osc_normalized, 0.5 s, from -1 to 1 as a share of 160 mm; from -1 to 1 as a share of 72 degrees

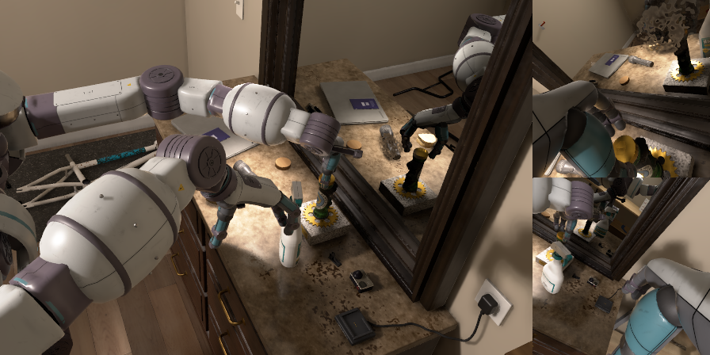R 578 -384 1324, 0 0 -100, 100 0 0, 119, tips 21 -14 152, 30 130 154, 6 130 155. L 941 -66 1106, 3 0 -100, -63 -78 -2, 54, tips 21 -21 153, 30 -95 155, 5 -95 155. Base. Camera 314 -1003 2052, 32 68 -66, 92 -38 5

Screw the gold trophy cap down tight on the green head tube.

[0.000, 0.000, 0.000, 0.000, 0.000, 0.000, -1.00, 0.000, 0.000, 0.000, 0.000, 0.000, 0.000, 0.000, 0.000, 0.000, -0.003, -0.001, 0.008, -0.001, -0.005, 0.199, 0.09, 0.000, 0.000, 0.000, 0.000, 0.000, 0.000, 0.000, 0.000, 0.000, 0.000, 0.000, 0.000]
